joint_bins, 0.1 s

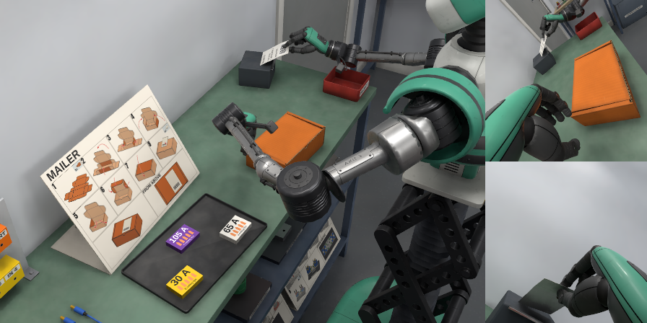R joints 27 38 -25 53 4 40 41, 649 -355 1019, 86 32 -40, 37 13 92, 0, tips 15 40 123, 17 50 125, 6 44 67, -10 40 59, -21 39 54. L joints 58 56 -67 93 104 -53 -50, 487 158 1013, 4 -13 -99, -30 94 -14, 35, tips 15 -22 124, 21 -72 125, 4 -72 125, -12 -73 122, -27 -75 109. Torso joints 392. Base. Camera -184 1241 2043, 41 -64 -65, -85 -53 -1

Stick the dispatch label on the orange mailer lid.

125 128 133 131 131 134 126 0 128 128 128 128 128 128 128 128 127 128 128 127 128 128 128 128 128 128 128 128 128 128 95 128 128 128 128 128 128 128 128 128 128 128 128 128 128 128 128 128 128 128
